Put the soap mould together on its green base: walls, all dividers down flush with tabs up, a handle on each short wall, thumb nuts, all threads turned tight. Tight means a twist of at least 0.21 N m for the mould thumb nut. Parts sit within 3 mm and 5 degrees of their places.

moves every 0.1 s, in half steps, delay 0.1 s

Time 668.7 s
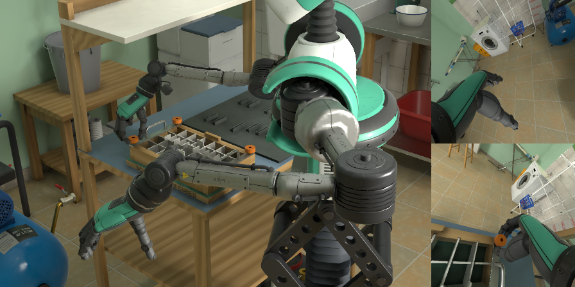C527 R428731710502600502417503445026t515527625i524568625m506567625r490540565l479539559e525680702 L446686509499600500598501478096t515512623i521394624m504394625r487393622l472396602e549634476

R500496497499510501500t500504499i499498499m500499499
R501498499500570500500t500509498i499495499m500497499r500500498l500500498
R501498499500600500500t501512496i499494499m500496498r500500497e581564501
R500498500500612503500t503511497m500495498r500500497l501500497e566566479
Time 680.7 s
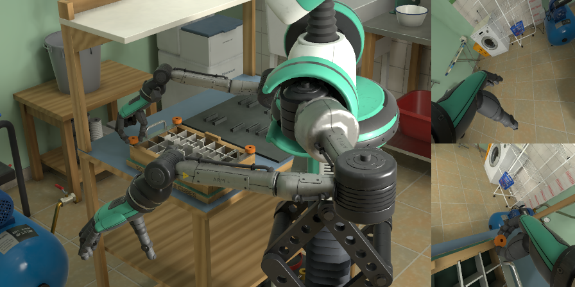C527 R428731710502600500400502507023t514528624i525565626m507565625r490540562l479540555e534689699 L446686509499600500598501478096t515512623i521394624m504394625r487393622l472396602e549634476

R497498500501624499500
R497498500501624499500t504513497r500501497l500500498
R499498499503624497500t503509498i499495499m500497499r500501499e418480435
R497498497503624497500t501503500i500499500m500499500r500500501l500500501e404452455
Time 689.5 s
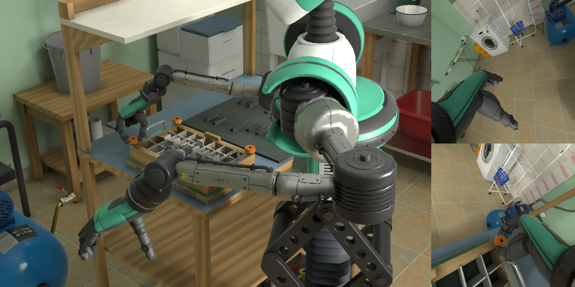C527 R428731709501600501401501516022t514528624i524565625m507565625r490541558l478540552e535691697 L446686509499600500598501478096t515512623i521394624m504394625r487393622l472396602e549634476

R500498500501624499500
R500498500503626497500
R499498499503626497500t501507498i499496499m500497499e411466448
R499498499501626496500t499500500i500501500m500501500e399440462
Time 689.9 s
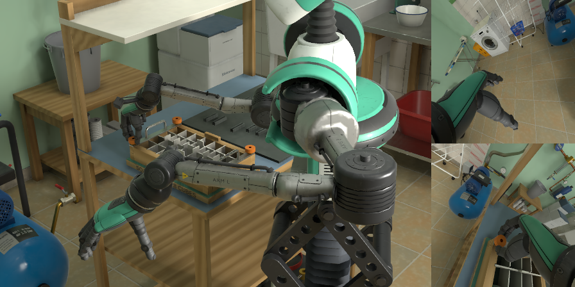C527 R428731709500600500448500586022t515528624i524565625m507565625r490542557l478541551e525695682 L446686509499600500598501478096t515512623i521394624m504394625r487393622l472396602e549634476

R500498500503572497500t500499500m500501500
R501498499503478497500t501499500i500502500m500502500
R501500501500406497500t501499500i500502500m500502500
R504500501499380499500t500498500i500503500m500502500
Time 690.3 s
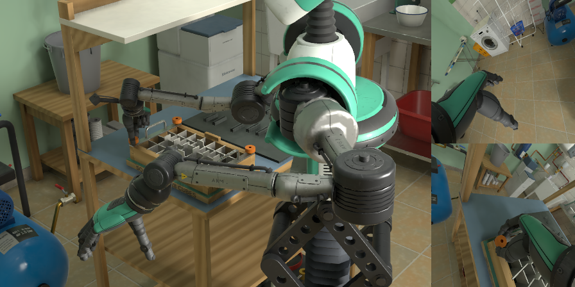C527 R428731709500600501490499599026t514526624i524567625m507567625r490542557l478541551e516690679 L445687509499600500598500478096t515512623i521394624m504394625r487393622l472396602e549634476

R501498501500374500500m500502500
R500500500500374500500
R500500500500376500500t501500500r500500503l500500503
R500500500499378501500t501500500r500499503l500499504
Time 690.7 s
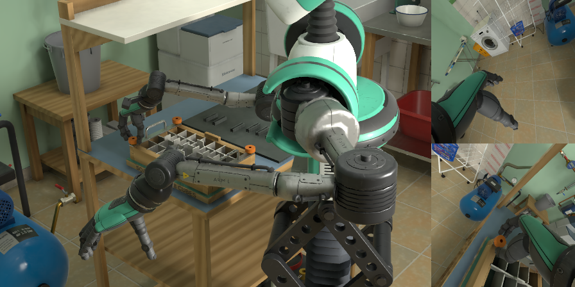C527 R428731709502600501418501557030t514524624i524569625m507569625r490542557l478541551e532693692 L446686509499600500598501478096t515512623i521394624m504394625r487393622l472396602e549634476

R501500501497382500500r500499507l501497504
R500498503497384500500l501498503
R500498503499388501500t500504500i499496500m500496500r500500505l501499504
R499498501497392503500t500505500i499495500m500495500
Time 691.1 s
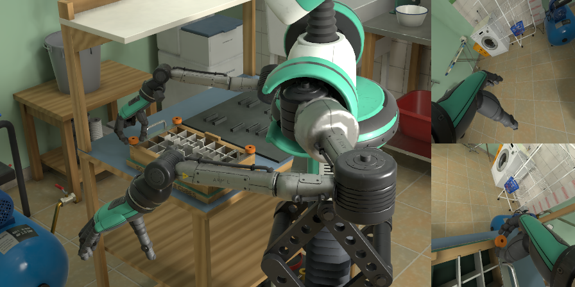C527 R429732709502600502403503476031t515524624i524570625m507569625r490540563l479539556e532685702 L446686509499600500598501478096t515512623i521394624m504394625r487393622l472396602e549634476

R499498499496400501500i500495500m500495500
R499496499497456500500t501500500i500499500m500499500
R499498499499532499500t500507498i500498499m500498499r500500499l500501500
R503500500500584500500t500514496i499496499m499496498r500500497l500501498e578554510
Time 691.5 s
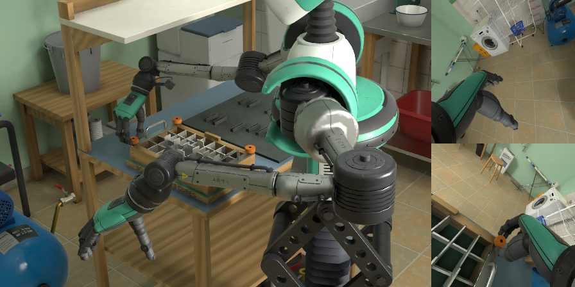C527 R428732710501600501434502425025t516525625i524565626m507566626r490541566l479539559e519676701 L446687509499600500598501478096t515512623i521394624m504394625r487393622l472396602e549634476

R503498500499604501500t501516496i499494499m499494498l501500497e579564491
R500498500499612501500t503515496i499493498m500493497r500500497l501500497
R499498499500616500500r500500497e537550466
R499498499503618500500t503515496i499491497m500492497r500500497l500500498
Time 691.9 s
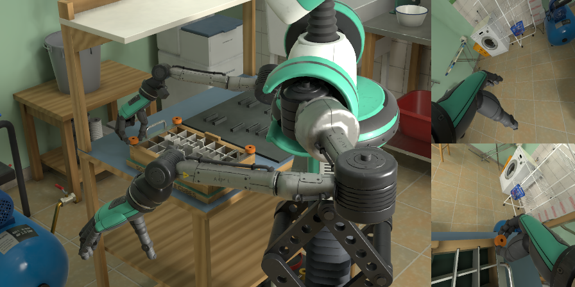C527 R428732710502600500401502483022t514529624i524566626m506566625r490541563l479539556e533687701 L446686509499600500598501478096t515512623i521394624m504394625r487393622l472396602e549634476

R499498499503620500500i498492498r500500497l500500498
R500498500501624501500l500501498
R500498500500626500500r500501497l500501498
R500498500501626499500t503512497i499494498m500494498r500500498e418486432
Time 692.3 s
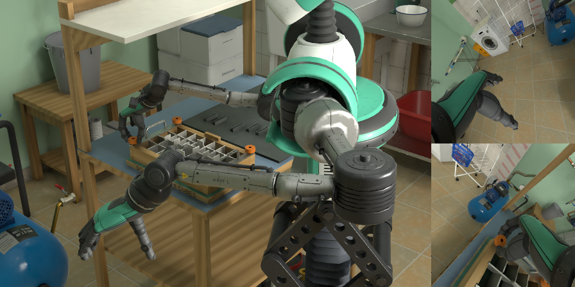C527 R428731709501600500422501562022t514528624i524565625m506565625r490540559l479540554e531695689 L446686509499600500598501478096t515512623i521394624m504394625r487393622l472396602e549634476

R499498499503624497500t500505499i500497499m500498499r500499500l500499500e405458451
R499498499503614497500t499500500i500501500m500501500r500499502l500499501e405442462
R500496500503536497500t500499500m500501500
R501498501501444499500t501499500i500502500m500502500
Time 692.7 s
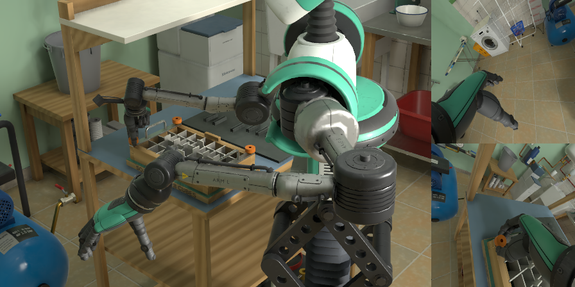C527 R428731709500600500496500600024t513527624i524566625m506566625r491540559l479539553e514688678 L446686509499600500598501478096t515512623i521394624m504394625r487393622l472396602e549634476

R503498503500390500500t501498500i500503500m500502500
R503498503500378500500
R501498501500376500500
R499500499500376500500t500499500r500500502l500500502
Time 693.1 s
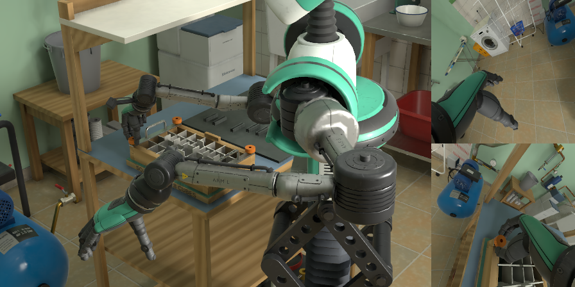C527 R428731709501600501442500582029t514525624i524569625m506569625r491540560l478539554e527693687 L446686509499600500598501478096t515512623i521394624m504394625r487393622l472396602e549634476

R497500500499378501500m500501500r500501504l500500503
R499498501499382501500l500500503
R500498503499386501500r499501503l500501503
R500496503497388503500t501500500r499500502l500500502
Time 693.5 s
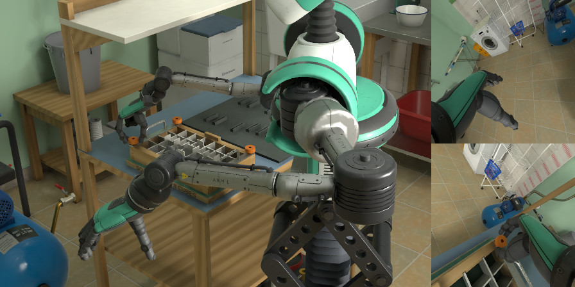C527 R428732709502600502400502509030t514524624i524570625m506570625r491541563l478539556e535688700 L446686509499600500598501478096t515512623i521394624m504394625r487393622l472396602e549634476

R499496501496390501500t501505500i500495500m500495500r500499502l501500502
R499496501497396500500
R497498500499406501500i500495500m500495500r500500501
R499498499499440501500i499498499m500499499
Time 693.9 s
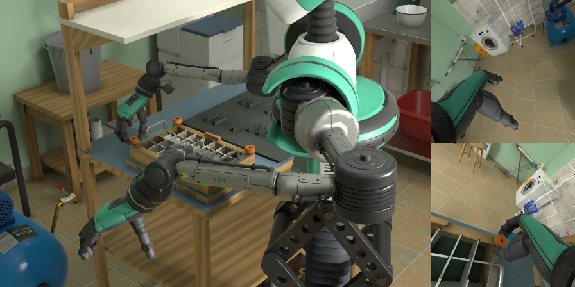C527 R428732710502600502422503437025t516527624i524567626m506567625r490540566l479539559e524679703 L446686509499600500598501478096t515512623i521394624m504394625r487393622l472396602e549634476

R500498497499476501500t499509498i499496499m500497499r500500499l500500499
Rt500516495i499494498m500495498r500500497l500500497
R500498500t500517495
R500498500500506500500t500517495i499492498m500493498r500500497l501500497
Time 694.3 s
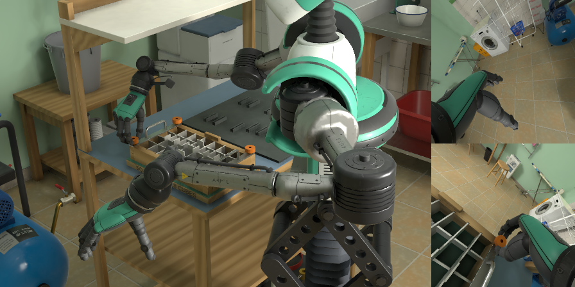C527 R428732710501600501442501419023t516527624i523565625m506565625r490540564l479539558e516673700 L446686509499600500598501478096t515512623i521394624m504394625r487393622l472396602e549634476

R499498499501538499500r500500497
R497500500500574497500l501501498
R500500500500596500500i499493498r500500497l500500498e583560510
R499500501500606500500
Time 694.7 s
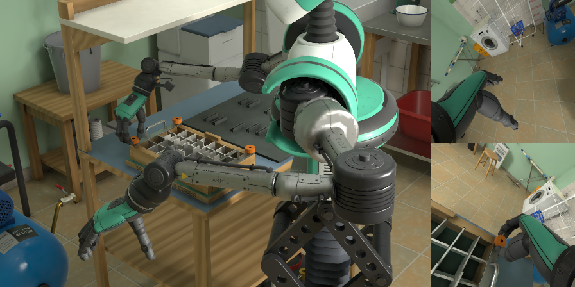C527 R428732710502600502423503437023t515527624i524565625m507565625r490540561l479540555e523678703 L446687509499600500598501478096t515512623i521394624m504394625r487393622l472396602e549634476

R499500501500612500500r500501497l500500498e557548486
R499500501501614501500
R499500501501614501500
R499500501500618500500r499501499l500501499
